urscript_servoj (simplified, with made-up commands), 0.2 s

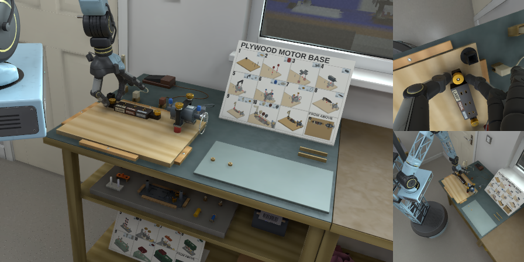R joints -64 46 -6 119 -6 8 38, 381 496 42, 14 7 -99, 87 46 16, 30, tips 0 -28 176, 30 116 164, 0 25 178, -30 119 162. Torso joints 600. Base. Camera 206 -774 615, 33 81 -48, 94 -33 8
servoj([-1.1192, 0.8030, -0.0995, 2.0724, -0.1045, 0.1338, 0.6677])
rq_move(205)
set_thumb([0.000, -0.028, 0.176])
set_index([0.030, 0.116, 0.164])
set_middle([0.000, 0.025, 0.178])
set_ring([-0.030, 0.119, 0.162])
set_torso([0.600])
set_base([0.000, 0.000, 0.0000])

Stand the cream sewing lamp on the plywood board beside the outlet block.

servoj([-1.1189, 0.7908, -0.0992, 2.0755, -0.1045, 0.1429, 0.6665])
rq_move(199)
set_thumb([0.000, -0.030, 0.176])
set_index([0.030, 0.124, 0.158])
set_middle([0.000, 0.027, 0.178])
set_ring([-0.030, 0.123, 0.158])
set_base([0.000, 0.000, -0.0002])
